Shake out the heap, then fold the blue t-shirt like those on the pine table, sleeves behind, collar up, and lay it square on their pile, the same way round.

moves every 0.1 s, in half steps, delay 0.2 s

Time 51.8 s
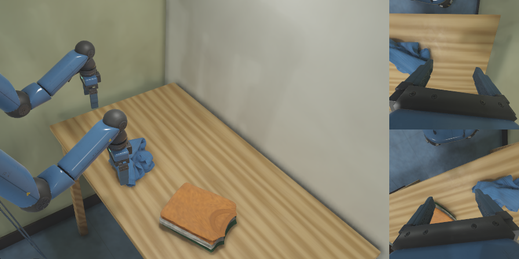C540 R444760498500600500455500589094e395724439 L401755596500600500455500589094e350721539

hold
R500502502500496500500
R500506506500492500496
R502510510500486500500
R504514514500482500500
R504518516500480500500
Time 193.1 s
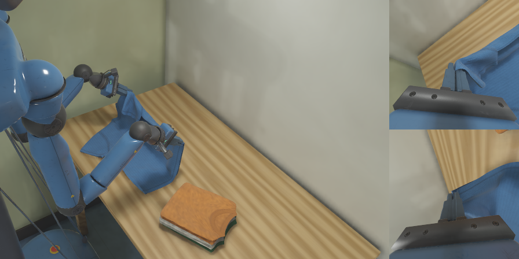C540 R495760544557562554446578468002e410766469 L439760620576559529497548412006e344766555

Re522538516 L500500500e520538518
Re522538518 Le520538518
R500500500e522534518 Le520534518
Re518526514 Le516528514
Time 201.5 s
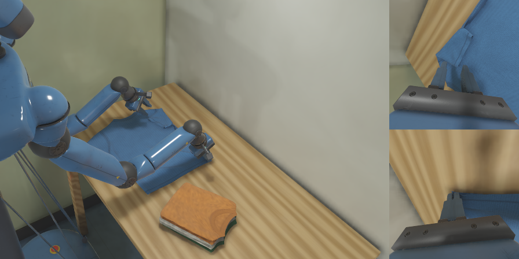C540 R527803567535590527428544446002e447764501 L456785622544581540466556424034e369777566

L494498474512512506500
L496500486506506502500
hold
L500500500500500500500
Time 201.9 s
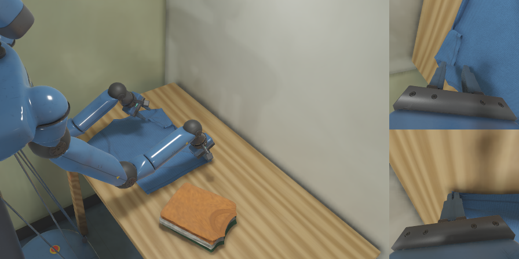C540 R527803567535590527428544446002e447764501 L455785616544579544458561433037e366779563

hold
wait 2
L504504506496500506500
L508510512490500510500
L510516516488500514500
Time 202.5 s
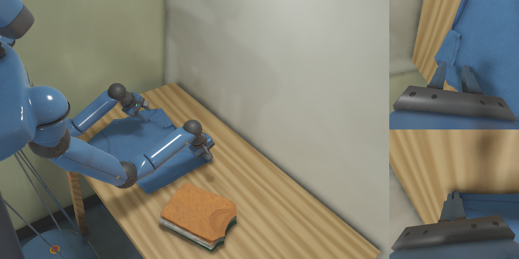C540 R527803567535590527428544446002e447764501 L455785616543579543457560433037e368778563

L512520518486500518500
L514522520484500520500
L514522520482500520500
L514522520482502520500
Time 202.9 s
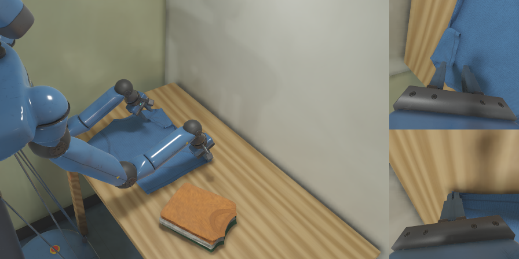C540 R527803567535590527428544446002e447764501 L458789620533588535451548427037e376774569

L514522522482502522500
L512522520482500520500
L510520516484500516500
L508520514488500514500
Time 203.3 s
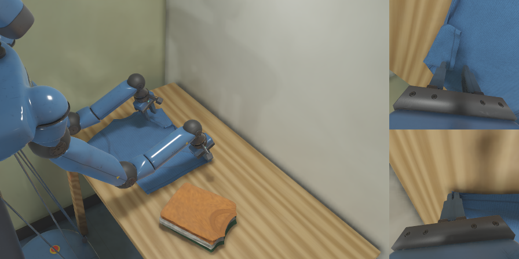C540 R527803567535590527428544446002e447764501 L461794625519596521444528422037e386766577

L506516510492500512500
L504514506494500508500
L504514504494500504500
L502514504494500502500
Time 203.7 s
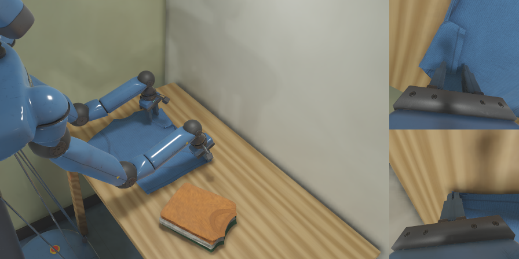C540 R527803567535590527428544446002e447764501 L463799628509599512442515420037e391760581

L502514504496500502500
L502512504498500502500
L502512502498500502500
L500510500498500502500
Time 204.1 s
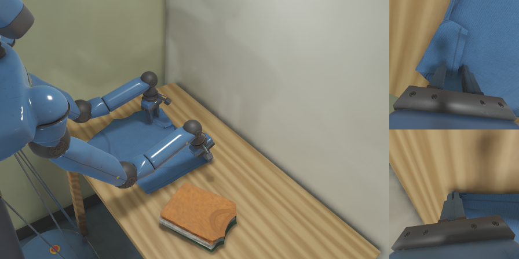C540 R527803567535590527428544446002e447764501 L463802629506599509442511419037e392759583

L500506500498500502500
hold
hold
hold
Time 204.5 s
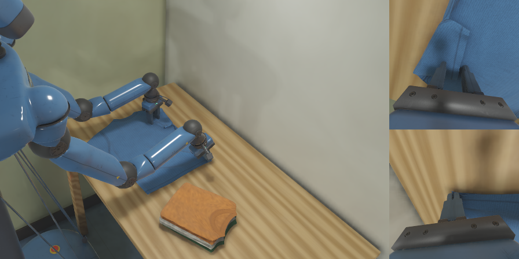C540 R527803567535590527428544446002e447764501 L463804629505600507442508419037e393758584

hold
L502500502500500500494
L504500504500500500488
L504498504
L502498504500500500482
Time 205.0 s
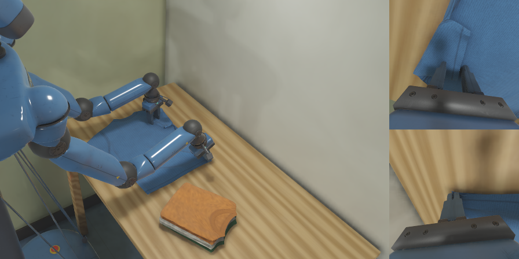C540 R527803567535590527428544446002e447764501 L464804629505600507442509419037e394757584

L502500504
L502500504500500500493
L504498504
L504500504500500500496
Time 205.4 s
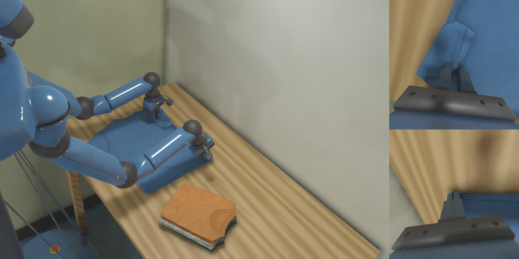C540 R527803567535590527428544446002e447764501 L464804630505600507442509419013e394756585

L502500504
L502500504500500500495
L504500504
L504500504
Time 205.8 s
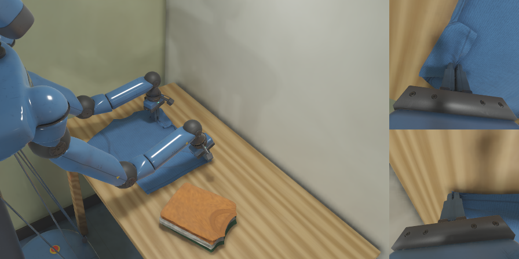C540 R527803567535590527428544446002e447764501 L465804631505600507442508419005e395755585

hold
hold
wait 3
R498494498 L500496500502500496500
R496486498 L498490500506498494500
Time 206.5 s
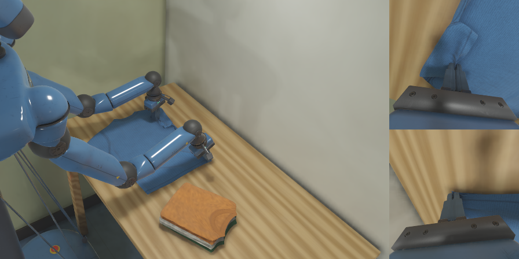C540 R527803567535590527428544446002e447764501 L466804632505600507442508419005e395755586

R494480496500500498500 L498486498508496494500
R492476494502500496500 L496482496510496492500
R490476494 L494480494510496492500
R490476494502500498500 L494480492512496490500
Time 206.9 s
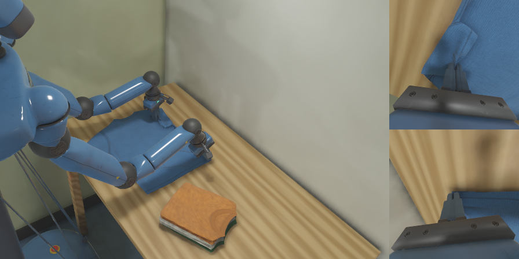C540 R526800567536589527429545446002e446765500 L465802631509599512443514419005e393758583

R490478492502500496500 L492480492512496490500
R490480492504500496500 L490484492510496492500
R488484492504500496500 L490486490510496492500
R486488490502500496500 L488488488512494492500
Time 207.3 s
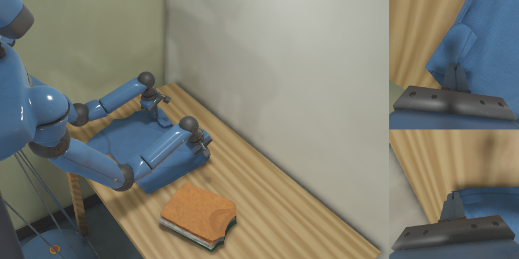C540 R524795565538588529430548447002e443767498 L464797630515597520447525419005e388764579

R484490490502500496500 L482488484512494492500
R484488488504500496500 L478488482512492492500
R482488486504500494500 L476488480512492494500
R482490486504500494500 L476488480512494494500
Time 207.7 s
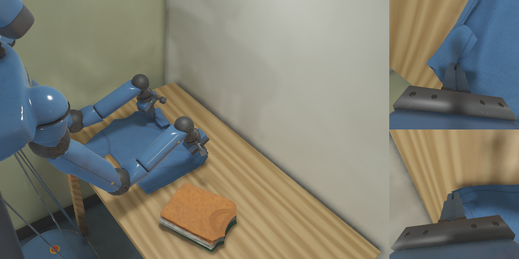C540 R521792563541586531431551448002e440770495 L461795627520593530453536419004e382769573

R480492488504500494500 L476490480510494492500
R482492488504500494500 L476492480510494492500
R482494486504500496500 L476494480510494494500
R482498486504500496500 L476496480508494496500
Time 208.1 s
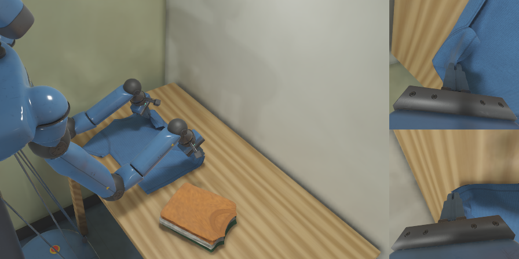C540 R517790560545583534434556450002e435774491 L455792622523589539459545421004e375774568

R484500488504500494500 L476500480506494496500
R484502488 L478502482506494498500
R484504488502500496500 L478504482504494498500
R484506488504500496500 L478506482502492498500
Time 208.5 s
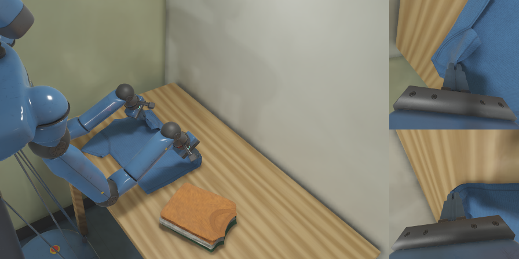C540 R513790557548580536436560452002e430777488 L450792618524586545464551422004e370777563

R482510488504500496500 L478506482504494498500
R484510488502500494500 L480506482504494498500
R484512488502500496500 L480508482502494498500
R486512488502500496500 L480510484502496500500
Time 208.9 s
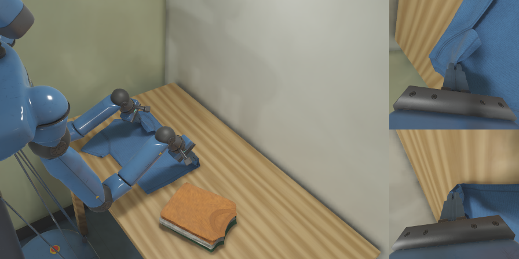C540 R510792554550578538438563453002e425779483 L445793613523584549469554422004e364780560

R488512490 L484510484504496500500
R488512492502500498500 L486510486
R490512494 L486512488502496500500
R490514494502500498500 L488512490500496500500
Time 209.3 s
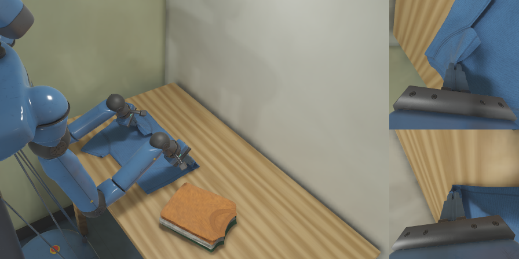C540 R507794552552576539439565454002e421781479 L442795610522583551472556422004e360781557

R490516494 L488512490500496502500
R490518494 L488514490502496502500
R492516494 L488516492502496502500
R494514496 L490514492
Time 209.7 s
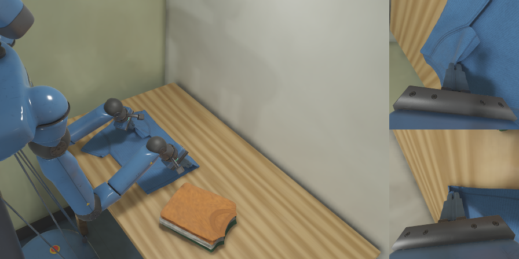C540 R505798550553575540440566455002e417782477 L439798607520583552473556421004e357782556

R494514496 L494512494500498502500
R496510498500500498500 L496510496
R498504498
hold
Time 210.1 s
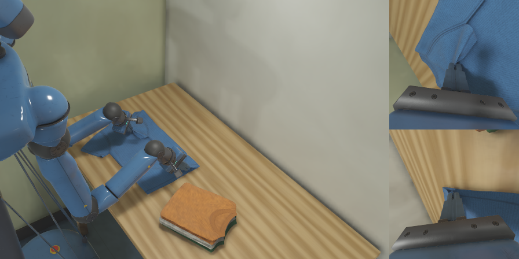C540 R503801549553575540440566455002e416782475 L437801606518583553474556421004e355782555

R500500500
hold
R500500500500500500510 L500500500500498500510
R502496502500500500506 L500498502500498500504
R504494502502500500512 L500496504500500500510
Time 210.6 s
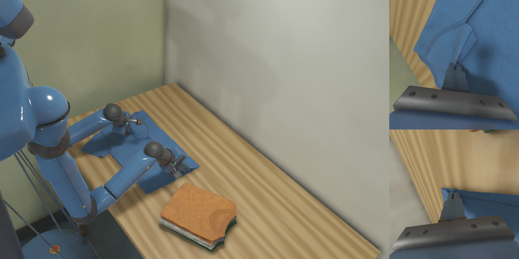C540 R503801549554574540441567455002e415782475 L437802606517583553474556421004e355782555

R504494504 L502494506
R504494504500500500509 L502494506500500500510
R504494502 L502496506
R504496502
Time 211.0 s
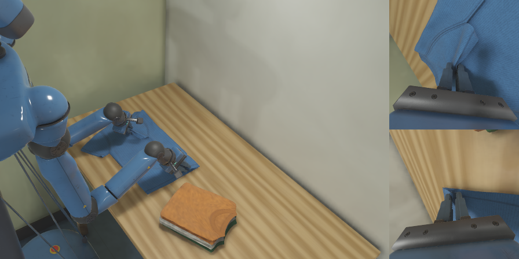C540 R504800550554574541441567456020e416782476 L437801607517583553475556421012e356782555

hold
L500498500
R496496498 L498494498
R494492496 L498492496
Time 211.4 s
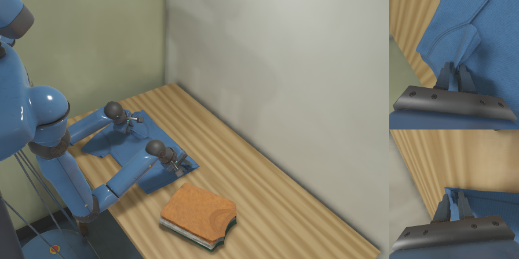C540 R505800550553574540441567455022e417782476 L437800607517583553474556421023e356782555

R492488494 L498486492
R490484492 L496482490
R488480492 L496480488
R488480492 L496478488
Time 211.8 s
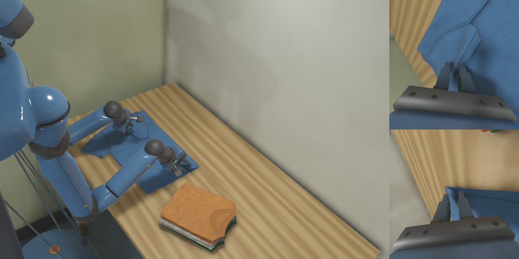C540 R503798549554574540441567455022e416782475 L437798606517583553474556421023e357782555

R490482492 L496480490
R492486494 L496484492
R494492496
L500496498
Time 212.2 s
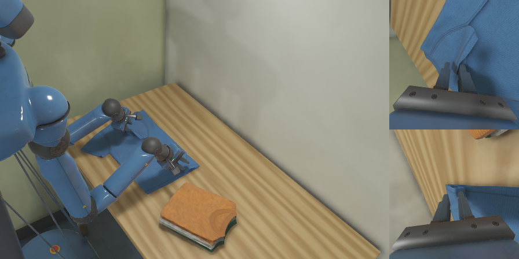C540 R501794547554574540441567455022e415782475 L436794604517583553474556421023e357782555

hold
L500500500
L500500500
R500492500e502492502 L500492500e500492500
R500478500e502478502 L500478500e500478500
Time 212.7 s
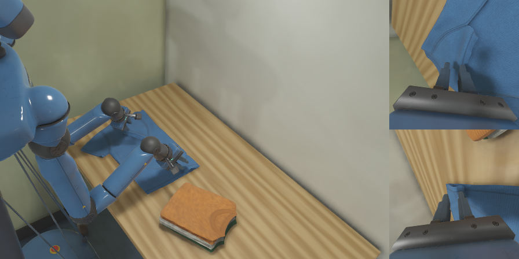C540 R501793547553574540441567455022e415782475 L436793603517583553474556421023e358782555

R500462500e502464502 L500464500e500464500
R500452500e502458502 L500452500e502458500
R500446500e504458504 L498446500e504458500
R500454500e502460502 L498454500e502460500
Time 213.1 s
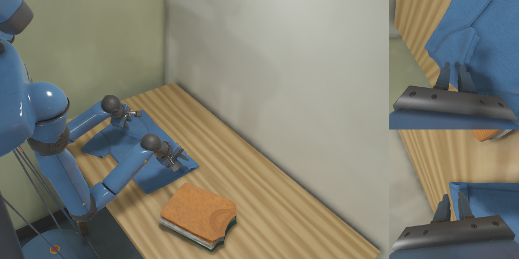C540 R501787547553574540441567455022e415776475 L436787603517583553474556421023e358775555

R500462500e500460500 L500462500e498460500
R500462500e500460500 L500462500e498460500
R500458500e500460500 L500460500e500460500
R500460500e500460500 L500460500e500460500
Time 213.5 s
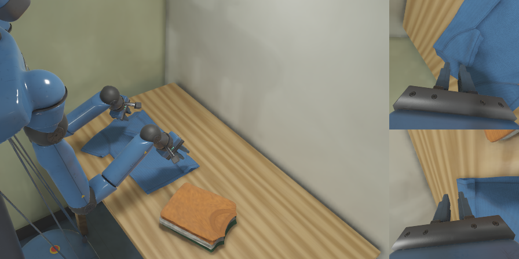C540 R501777547553574540441567455022e416767475 L436777603517583553475556421023e358766555

R498462500e500460500 L500460500e498460500
R498464500e498460498 L500464500e496460500
R500474500e496462496 L500474500e492462498
R500488500 L500488500
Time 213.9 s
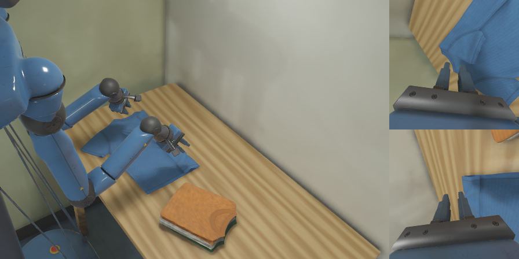C540 R501768547553574540441567455022e416758475 L436768603517583553475556421023e358757555

hold
hold
hold
hold
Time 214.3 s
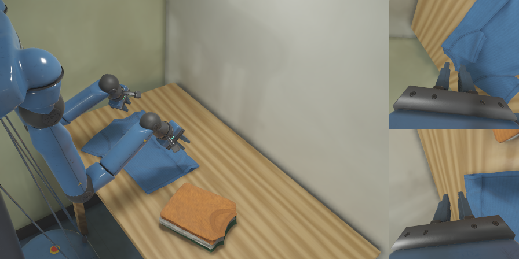C540 R500766547553574540441567455022e415755475 L436766603517583553474556421023e358754555

R494502494498500502503 L492502492498500500500
R486508488496500506504 L482508486494500502503
R478514484494500510500 L476514482492500502500
R474518482492500510506 L470516478490502502505
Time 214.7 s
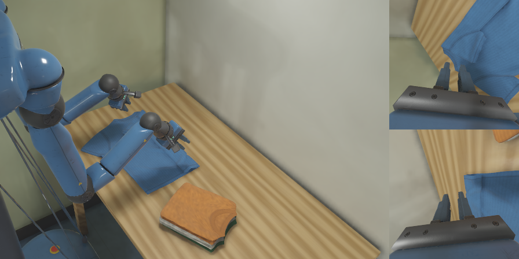C540 R500766546553575539440566455022e415755474 L435766602517584552474555420023e356755555

R470520478490500512500 L466520472488502504500
R468522476490500514500 L462524469488500504500
R464524472490500516500 L458524467486500504500
R462526469488500516503 L456526463484500506503
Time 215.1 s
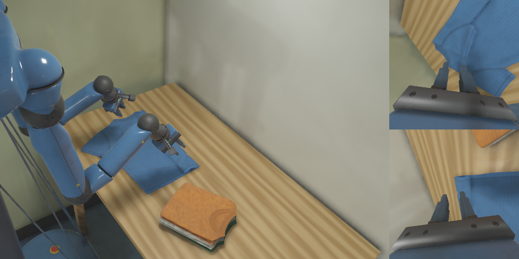C540 R494771542546582534435557451028e413756472 L428771597515588545473548416028e349756553

R460526469488500518500 L455528461484500506500
R458528469488500518500 L455528461484502504500
R458528467486500518500 L453528461484502504500
R458528467486500518504 L453526461484500506504
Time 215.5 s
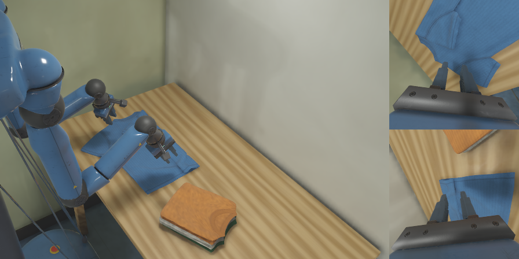C540 R485777535535590527428544446031e410756470 L419777589513593535471537412031e340756551

R460526469488500518500 L452526463484500506500
R460526469488500516500 L456526463484502504500
R462524471488500516500 L458524465486502504500
R466520474490500516503 L460522469486500504503
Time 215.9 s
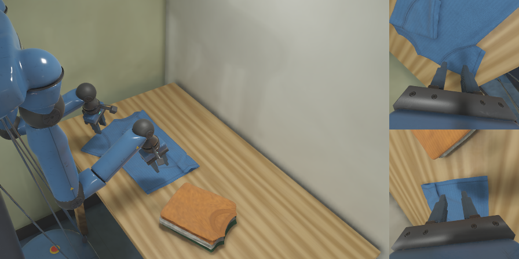C540 R476783528523596517423529442035e408756468 L408783580510597523469525408035e330756548

R470518476490500514500 L464520472488500504500
R472518480492500512500 L470518476490500504500
R478514484494500508500 L476514480492500504500
R484510486494500506500 L482510486492500502500
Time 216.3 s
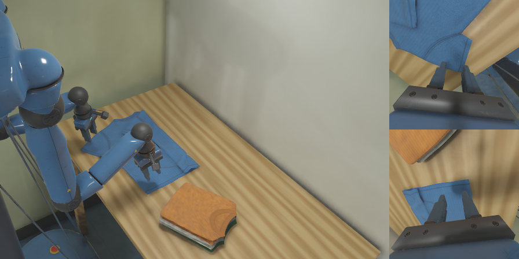C540 R469787522512599510421516441038e406756466 L400787573507599513468515406038e322755546

R492504494 L490504492
R498502498500500502503 L496502498498500500503
R500500500 L500500500
hold
